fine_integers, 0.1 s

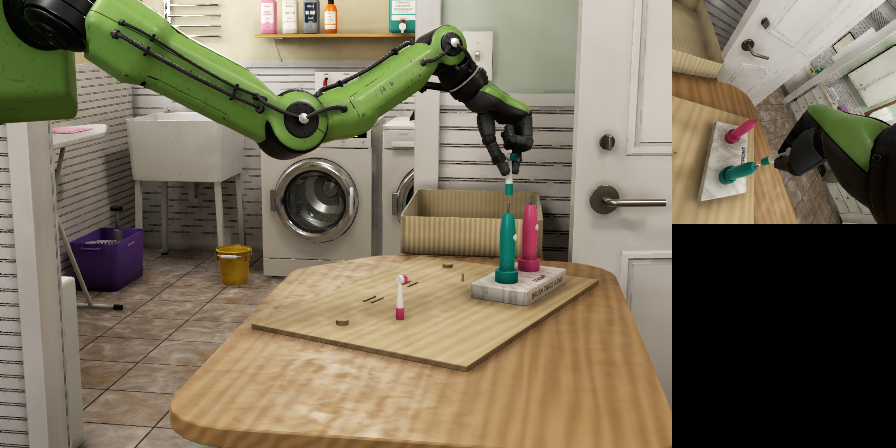R 689 -432 1087, -3 -26 -97, 95 -30 5, 0, tips 15 37 125, 16 56 126, 6 44 68, -10 41 60. Base. Camera -559 -1367 1292, 67 72 -19, 73 -68 -1
68894,-43196,108716,23729,17292,-2594,0,1519,3733,12462,1603,5566,12571,624,4389,6806,-984,4126,5997,0,0,0

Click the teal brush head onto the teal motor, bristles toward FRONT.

68764,-43355,108176,23819,17174,-2628,0,1515,4105,12334,1703,5060,12380,621,4387,6793,-986,4127,5988,-8,0,6
